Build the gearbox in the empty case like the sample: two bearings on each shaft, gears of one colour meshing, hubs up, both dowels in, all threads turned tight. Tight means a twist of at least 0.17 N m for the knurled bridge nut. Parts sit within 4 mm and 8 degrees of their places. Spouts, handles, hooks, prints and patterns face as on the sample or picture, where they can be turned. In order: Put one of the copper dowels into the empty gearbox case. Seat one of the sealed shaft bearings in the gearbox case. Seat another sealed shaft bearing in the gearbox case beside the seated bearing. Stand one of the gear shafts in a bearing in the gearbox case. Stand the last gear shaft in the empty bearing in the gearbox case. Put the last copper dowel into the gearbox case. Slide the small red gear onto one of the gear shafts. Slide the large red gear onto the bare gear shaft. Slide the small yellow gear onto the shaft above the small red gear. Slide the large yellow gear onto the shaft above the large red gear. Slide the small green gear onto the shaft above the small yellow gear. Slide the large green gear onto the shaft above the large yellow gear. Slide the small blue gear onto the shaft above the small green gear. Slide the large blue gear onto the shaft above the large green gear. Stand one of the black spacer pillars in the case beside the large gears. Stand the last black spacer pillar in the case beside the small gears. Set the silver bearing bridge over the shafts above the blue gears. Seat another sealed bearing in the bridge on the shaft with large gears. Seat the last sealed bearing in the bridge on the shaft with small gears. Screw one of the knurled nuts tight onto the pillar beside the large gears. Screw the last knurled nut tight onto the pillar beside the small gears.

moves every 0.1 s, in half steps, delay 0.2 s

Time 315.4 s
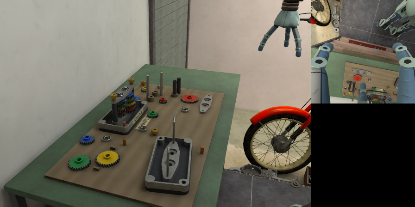C527 R628577523500600501441500419142t500418647i571541647m429541647e639466451

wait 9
R498500499t500501500i499500500m501500500
R490506492500498500500t500512500i490494500m510494500
R483512483500494500500
R473516475500492500500t500510499i491495499m509495499
R465520467500490500500t500507499i491495499m509495499
R460524463500488500500t500506500i490495500m510495500
R459524463500486500500t500506500i490494500m510494500
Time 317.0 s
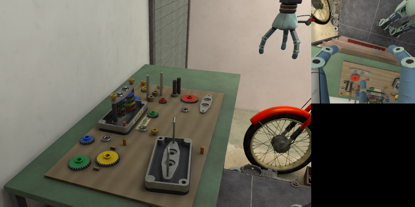C527 R623580519500600501445501416121t500431647i559534647m441534647e637466449

R457526460500486500500t500506500i489494500m511494500
R457526460499488502500t500507500i490494500m510494500
R457526460499488502500t500508500i490494500m510494500
R457526460500486500500t500508500i490494496m510494496
R457526460500486500500t500509500i490494492m510494492
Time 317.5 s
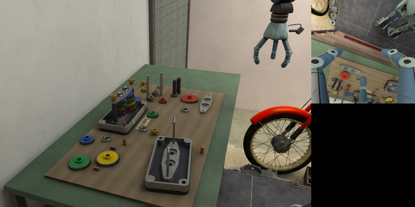C527 R612587508500600501456500410091t500441646i544526647m456526647e634466447

R457526460499488502500t500509500i488493487m512493487
R457526460499488502500t500511497i490494490m510494490
R457524460500486500500t500512492i490494494m510494494
R457526460498486499500t500512489i491495498m509495498
R457526460497488501500t500512489i495497499m505497499
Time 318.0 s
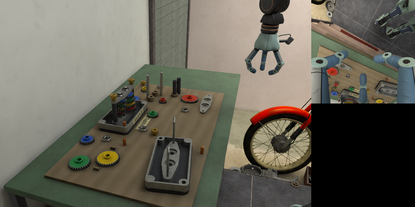C527 R600594497500600501468501405054t500457645i527516634m473516634e629467446

R457526462499488502500t500510493i495497499m505497499
R457526462499486502500t500508497i497498500m503498500
R457526460500486500500t500506499
R457524460500488500500t500505500
R457526460499488502500t500504500
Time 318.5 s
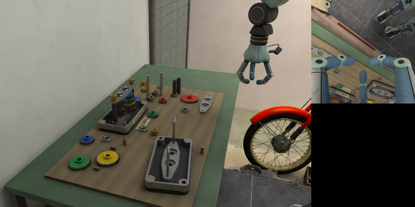C527 R588602486500600500480500402030t500473633i519511633m481511633e622469447

R457526460499486502500t500503500i498499499m502499499
R457526460500486500500t500504498i495497497m505497497
R457526462500488500500t500501500i501500500m499500500
R457526460499488502500i502501501m498501501
R457526460499486502500
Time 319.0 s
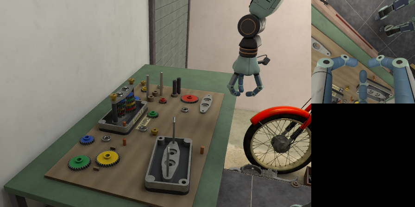C527 R576609475500600501492501400021t500480632i515509631m485509631e613473447

R456526459499486502500
R457524460500488500500
R457526462500488500500
R455526461497486501500
R457526460497486501500
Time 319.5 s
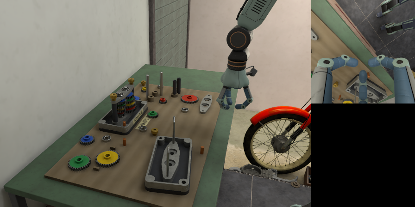C527 R563617463500600501506501400026t500479632i518510633m482510633e602478445

R457526460500488500500
R457526460500488500500
R457526460499486502500
R457526462499486502500
R459524463500488500500
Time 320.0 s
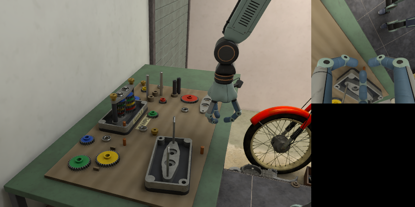C527 R552623452501600500518500402026t500479632i518510633m482510633e592485441

R460524463500488500500
R463522467499488502500
R471518474499492502500
R478512479499494502500
R489506489
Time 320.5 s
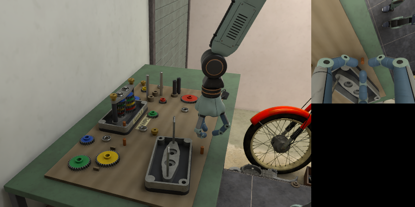C527 R541630442500600500529500404026t500479632i518510633m482510633e584492437

hold
R500500500500500500500
hold
R500504500
R498524499
R496544499
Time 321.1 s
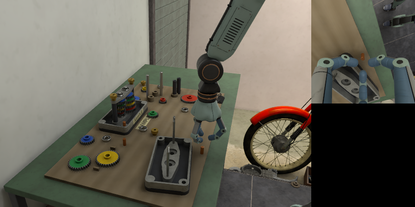C527 R539631440500600500531500405026t500479632i518510633m482510633e583493436

R496548499
R497540497499500502500
R499522497
R500506500
hold
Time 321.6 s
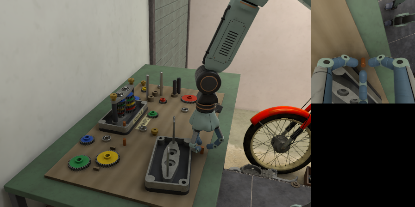C527 R538641440500600500531500405026t500479632i518510633m482510633e577501437

hold
Rt500505500i495498500m505498500
hold
Rt500505500i495498500m505498500
Rt500504500i495497500m505497500
Rt500504500i496497500m504497500
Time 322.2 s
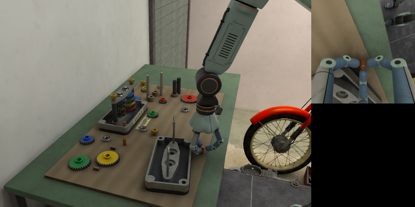C527 R538641440499600500531500405016t500484632i514508633m486508633e577501437

Rt500504500i496497500m504497500
Rt500504500i495497500m505497500
Rt500501499i497498498m503498498
Rt500504496i492495493m508496493
Rt500508493i488493489m512493489
R500498500t500509493i487493489m513493489
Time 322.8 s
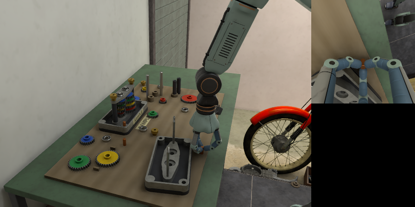C527 R538641440499600500531500405008t500487633i510506634m490506634e577500437

R500488500m512493490
R498476495
R490460481500502500500t500508495m512493491
R482448463500506500500
R470452437500508500500
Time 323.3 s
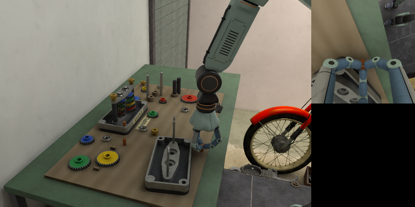C527 R538638439499600500531500405006t500488631i509505632m491505632e579497435

R460466414500510500500
R456484404501510498500
R454496403501510498500
R454502403498510499500
R455504406497510501500
